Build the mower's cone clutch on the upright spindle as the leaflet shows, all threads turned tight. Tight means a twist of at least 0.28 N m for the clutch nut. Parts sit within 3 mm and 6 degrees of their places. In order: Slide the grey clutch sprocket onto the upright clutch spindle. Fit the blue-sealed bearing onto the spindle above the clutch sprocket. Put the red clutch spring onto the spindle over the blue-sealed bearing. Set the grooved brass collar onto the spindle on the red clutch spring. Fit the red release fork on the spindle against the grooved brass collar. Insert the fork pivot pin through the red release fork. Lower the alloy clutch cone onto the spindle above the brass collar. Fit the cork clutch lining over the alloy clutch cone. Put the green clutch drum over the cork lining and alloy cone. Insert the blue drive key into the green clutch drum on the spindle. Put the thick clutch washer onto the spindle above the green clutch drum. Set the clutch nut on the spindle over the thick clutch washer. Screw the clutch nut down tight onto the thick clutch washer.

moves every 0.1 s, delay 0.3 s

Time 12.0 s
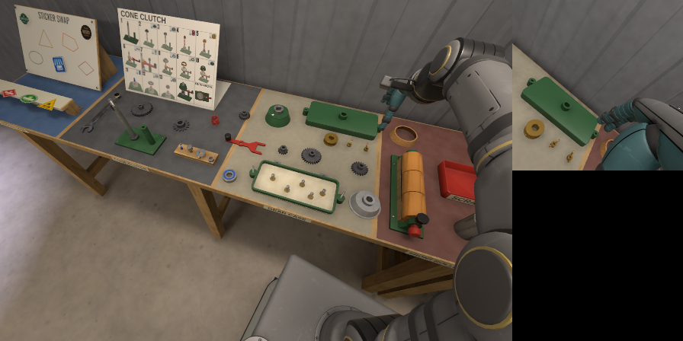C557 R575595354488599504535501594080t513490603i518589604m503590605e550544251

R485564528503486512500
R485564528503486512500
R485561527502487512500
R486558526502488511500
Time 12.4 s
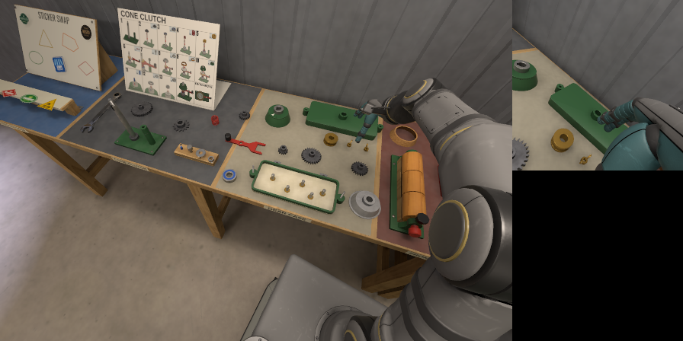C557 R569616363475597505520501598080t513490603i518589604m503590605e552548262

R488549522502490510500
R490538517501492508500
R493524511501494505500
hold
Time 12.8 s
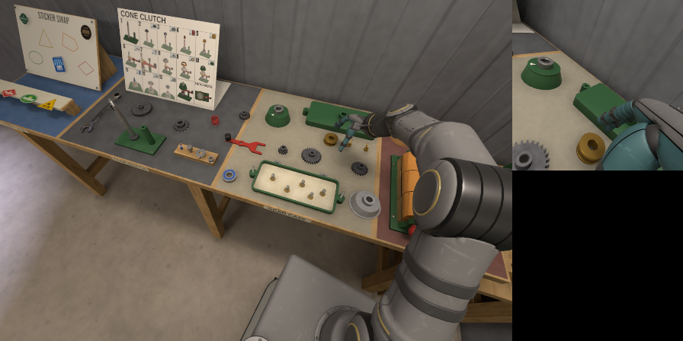C557 R564636371463593501506501600080t513490603i518589604m503590605e559557277

hold
hold
hold
hold
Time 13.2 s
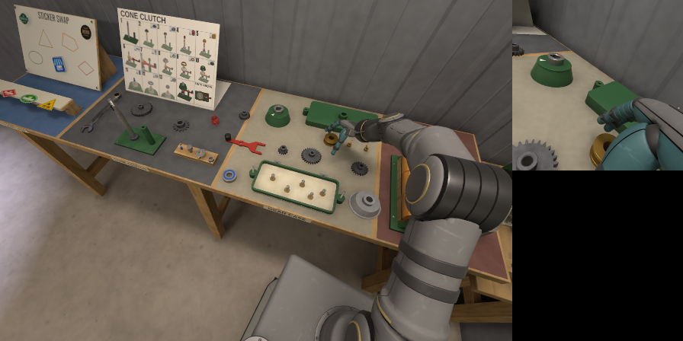C557 R561644375458591500499500600080t513490603i518589604m503590605e563564284

Ri499500500m500493500
Ri497500500m500474495
Ri496500500m501455478
Ri496500500m502455461
Rm501472463
Rm500490477
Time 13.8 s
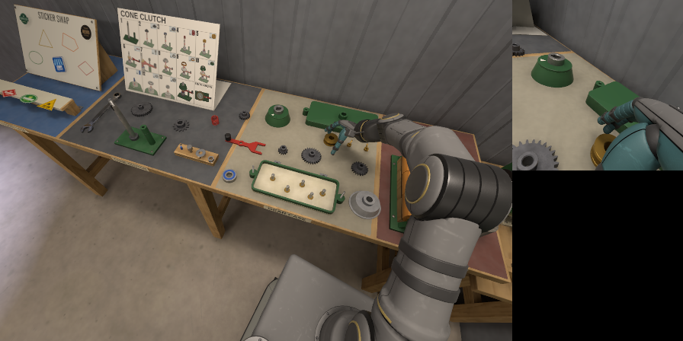C557 R561644375458591500499500600080t513490603i517589604m503581605e563565284

Rm501498494
Rm500499497
B500501500
Rm500500498 B499505501
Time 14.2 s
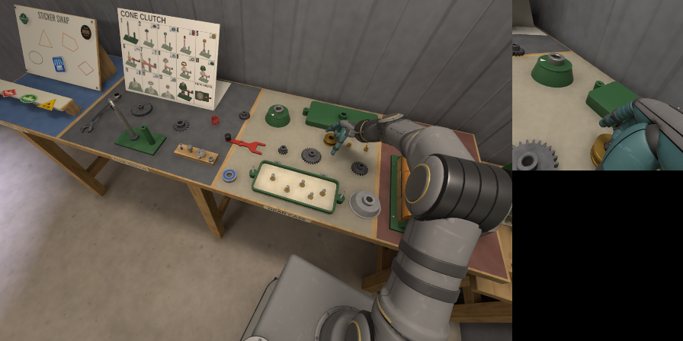C557 R561644375458591500499500600060t513490603i513588604m505537566e563565284

B498514504
B496524506
B495533509
B494541511
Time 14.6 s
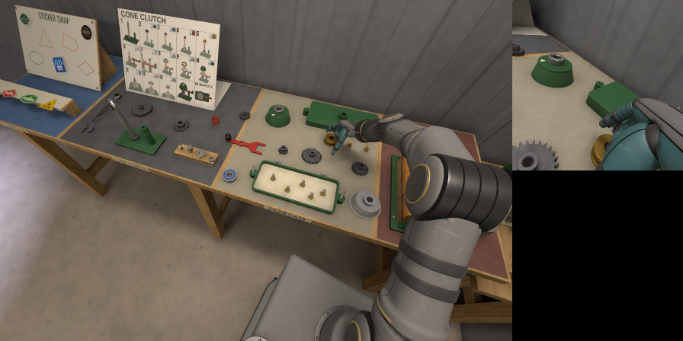C557 R561644375458591500499500600060t513489603i513588604m505536563e562565284

B493549513
B491555514
B490560515
B490564516
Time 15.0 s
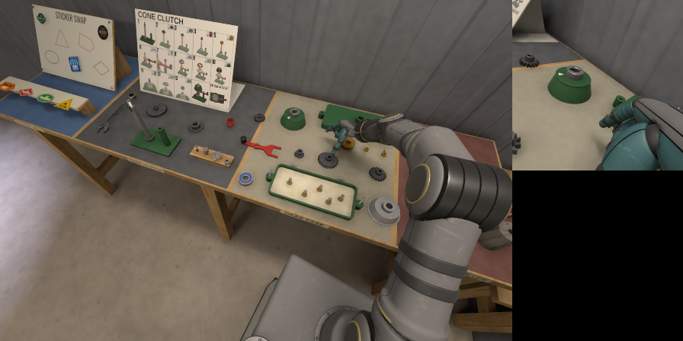C556 R562646376458591500499500600060t513489603i513588604m505536563e564567284

B490567518
B489568518
B489568518
B490567517
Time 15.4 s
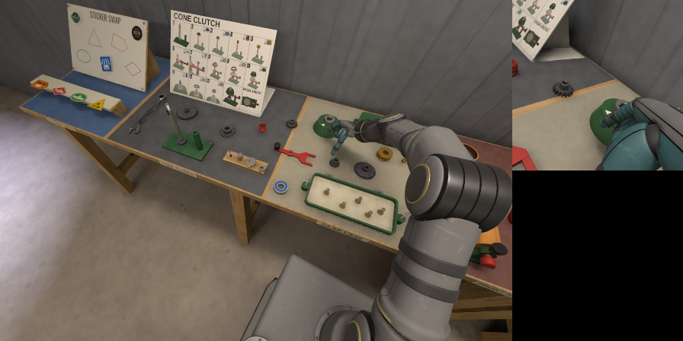C556 R559644376458591500499500600060t513489603i513588604m505536563e560565285

B490564516
B491559515
B492553514
B493547513
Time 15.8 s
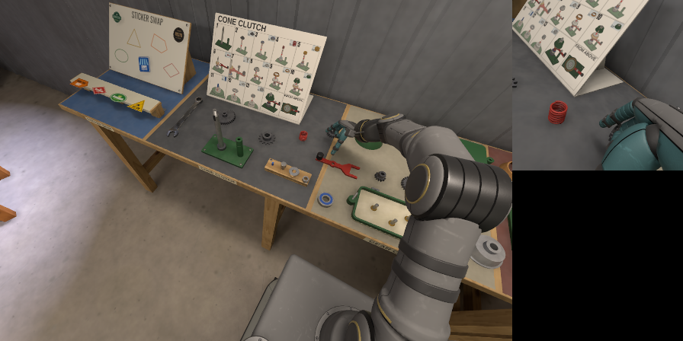C556 R559643379458591500499500600060t513489603i513588604m505536563e561564288

B493540511
B495531508
B497522506
B498513503
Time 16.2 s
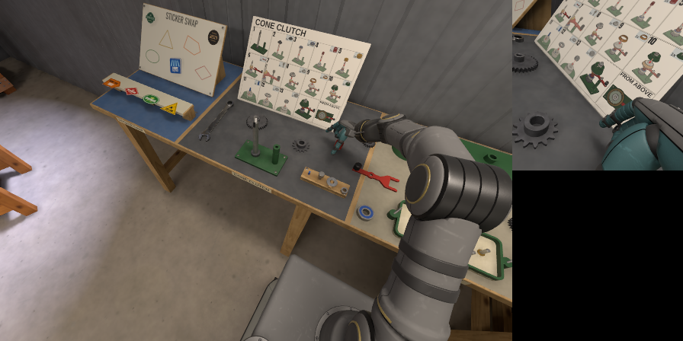C556 R562643377458591499498500600060t513489603i513588604m505536563e565564285

hold
hold
hold
hold
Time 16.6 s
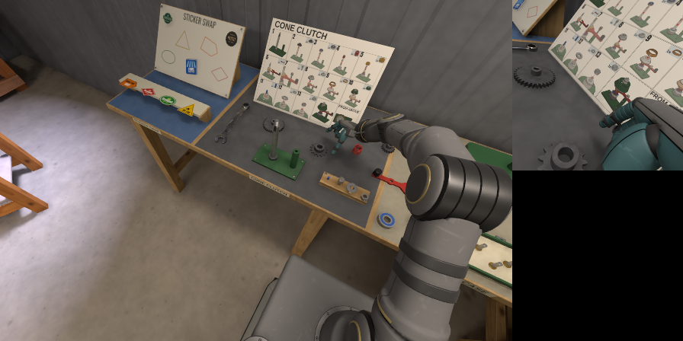C556 R562645378458591500499500600060t513489603i513588604m505536563e564565286

hold
hold
R496507502t500501501i500498501
R492515505t500507501i500493501
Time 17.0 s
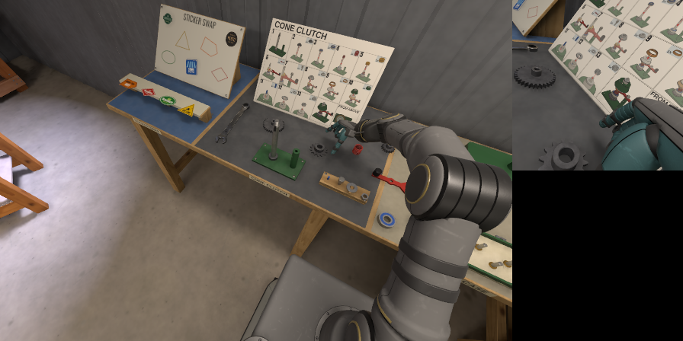C556 R562645378458591500499500600060t513489603i513588604m505536563e563566286

R488521506t500511501i500488501
R488522505t500513501i500488500
R489520502i500489500
R491516501t500507500i500496500
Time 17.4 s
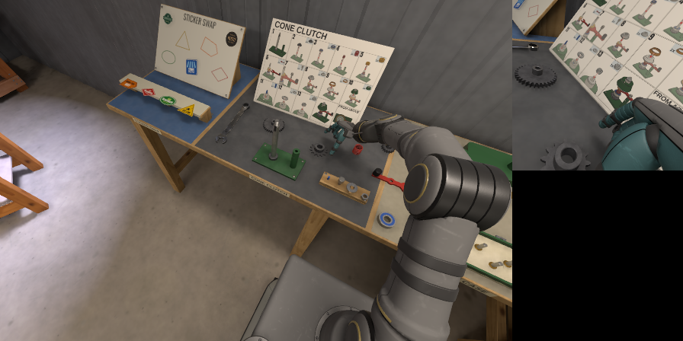C556 R561647378458591500499500600058t513490604i513585605m505536563e564567287

R495510500t500504498i500496500
R497505500t500498500i500499500
Rt500509500i500485499m500500498
Rt500500499i500499500m500500499
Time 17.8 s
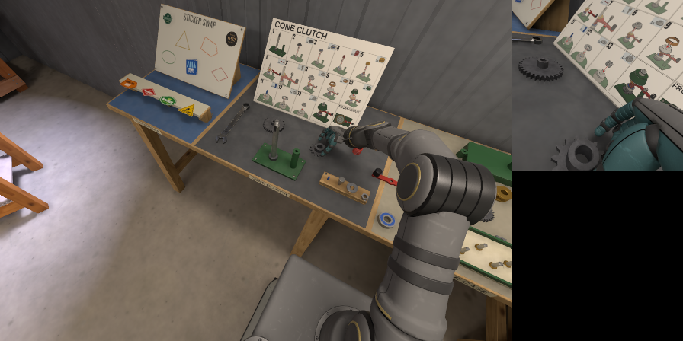C556 R557654380458591500499500600037t513504605i513572606m505536563e564570290

Rt500501499
Rt500499499i500504500m500500501
Rt500501500i500503500
R501499499
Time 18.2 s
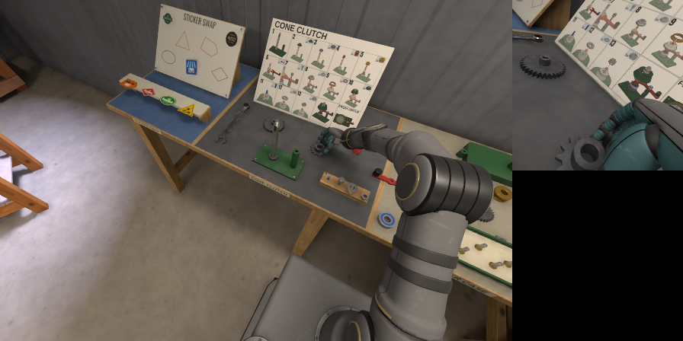C556 R556655380458591500499500600028t513509605i513563605m505537562e564570290

hold
R502499499
hold
R501499500
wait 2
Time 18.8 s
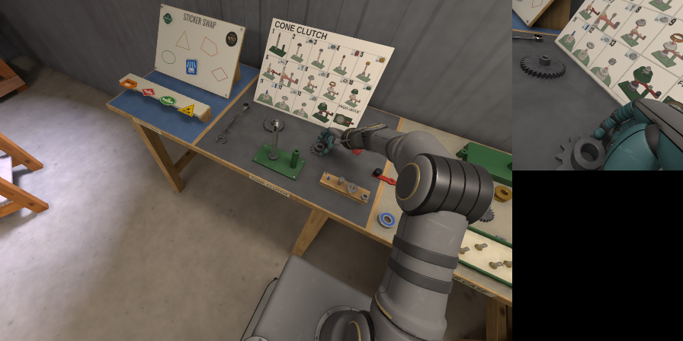C556 R556655380458591500499500600031t513509604i513569605m505536562e564570290

hold
Rt500505500i500495500
hold
Rt500505500
Rt500504500i500495500
Rt500504500i500495500
Rt500504500i500495500
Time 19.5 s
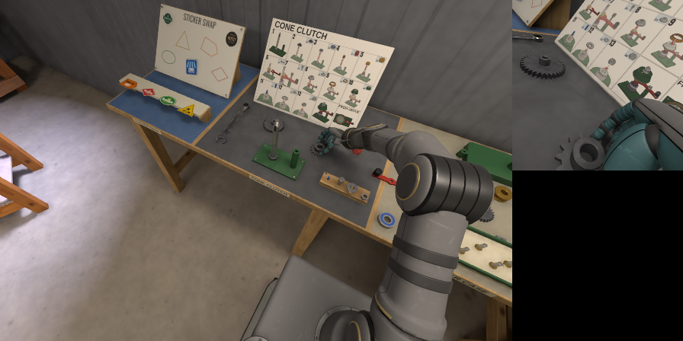C556 R556655380458591500499500600027t513512605i513566605m505536562e564570290

Rt500504500i500495500
Rt500504500i500494500
Rt499500500i500498500
Rt500505499i501494498m500500499
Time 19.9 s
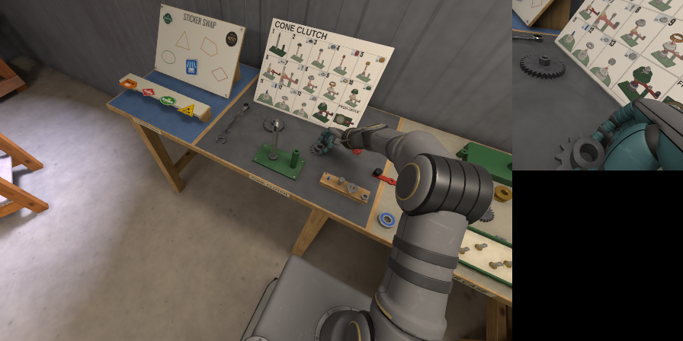C556 R556655380458591500499500600019t513516605i513561606m505536562e564570290

Rt500510498i501489497m500500497
Rt501514497i502486496
R501498499t501514497i501487497m500500497
R501497499t501514497i501486497m500500497
R500492499500499500500
R500485500500497500500m500500497
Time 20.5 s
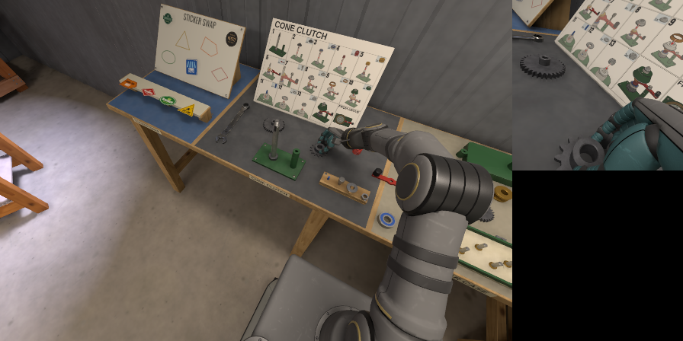C556 R556655380458591500499500600017t513518604i513558605m505537560e564570290

R495475499500492500500
R489463498500486500500
R481454496500480500500m500500498
R474448494500477500500
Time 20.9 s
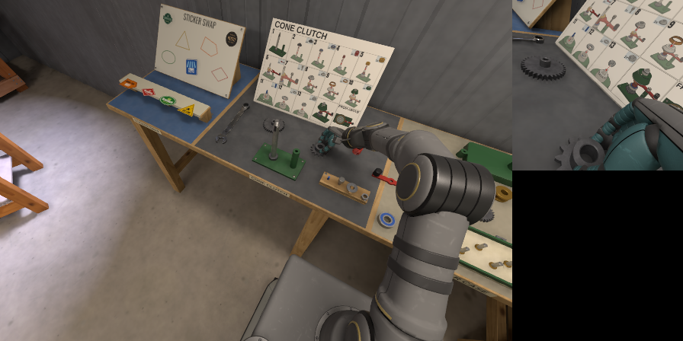C556 R556653379458591499498500600017t513518604i512558605m505537557e563569290

R469446493500475500500
R467446492500475500500m500501498
R465447491500474500500
R465447491500474501500
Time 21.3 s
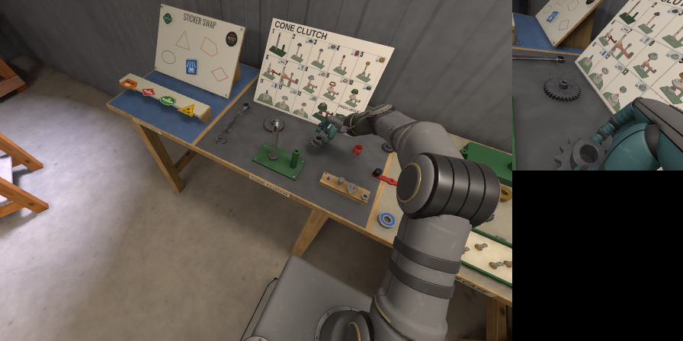C556 R551640378459591492480500598017t513518604i512558606m505537555e561566288

R466449491500475501500
R467451492499476501500
R471458493499479500500
R478466495500484500500
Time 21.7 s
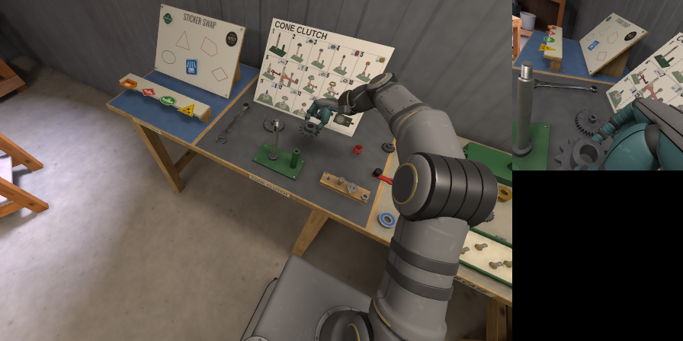C556 R540623376463591480452500588017t513518604i512558606m505538553e559565287

R485477496500489500500
hold
hold
hold
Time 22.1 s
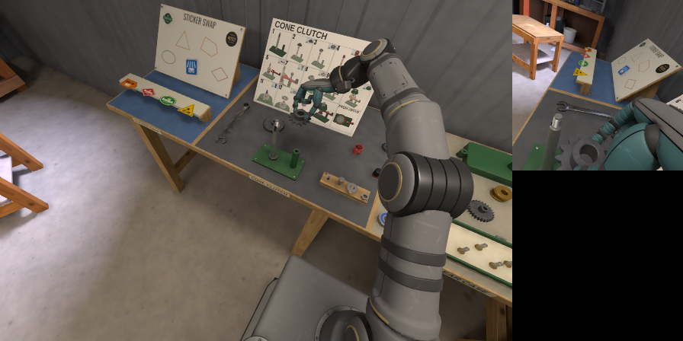C556 R530609373469591472433500574017t513518604i512558606m505538553e556569291

hold
hold
R491499498500500501500
R480500496
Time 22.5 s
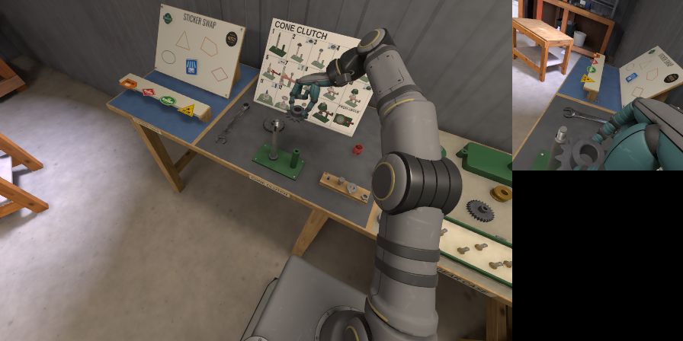C556 R528606373471591470429500570017t513518604i512558606m505538553e556571292

R471500494499500502500
R468501493
R472504494499500502500
R479508495
R488512497
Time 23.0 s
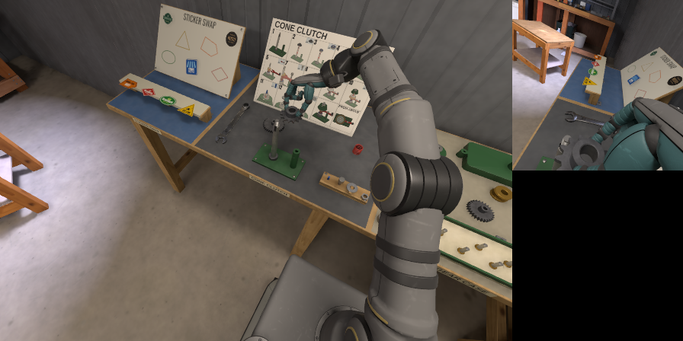C556 R523606372470590470429500570017t513518604i512558606m505538553e554569291

R495516498
R499519499
R501522500
R501528500e498502502
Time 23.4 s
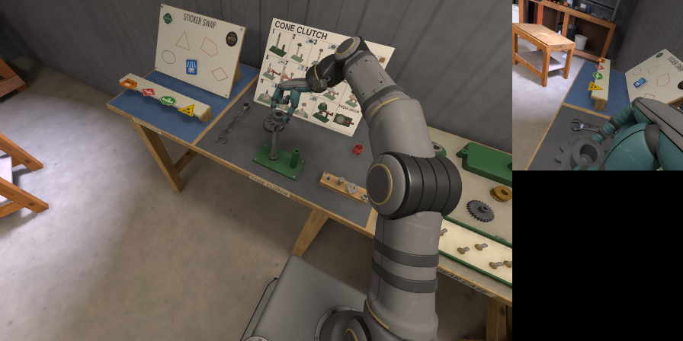C556 R515608370468590469429499570017t513518604i512558606m505538553e552567290

R501536500e498504503
R501544500t500514497e499507504
R501550499
R501553499
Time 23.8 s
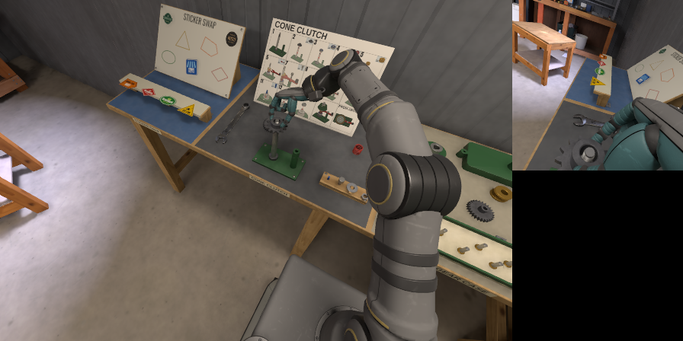C556 R514616370468589469429499570017t513518604i512558606m505538553e552568290

R501552499
R501548500
R501542500
R501532500
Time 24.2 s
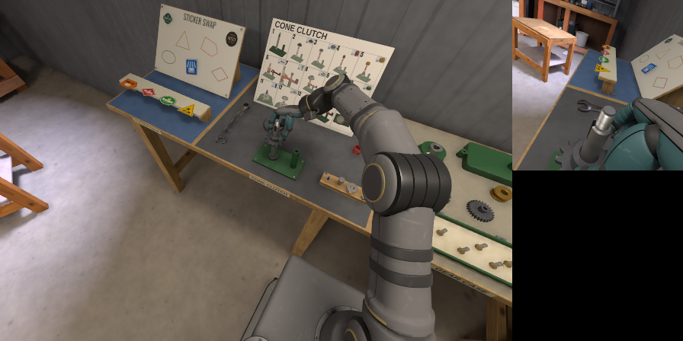C556 R514631370468589469429499570017t512518604i512558606m505538553e552571293

R501523500
R501513499
hold
hold
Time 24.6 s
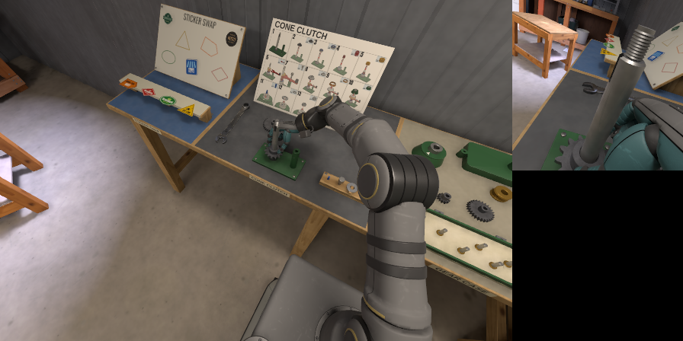C556 R514645370468589469429499570017t512518604i512558606m505538553e553576296

hold
R500500500t501511498i502490497
Rt501504499i501497499
Rt500499500i500501500
Rt500499500i500501500
Rt500498500i500502500
R501499499t500498500i500502500
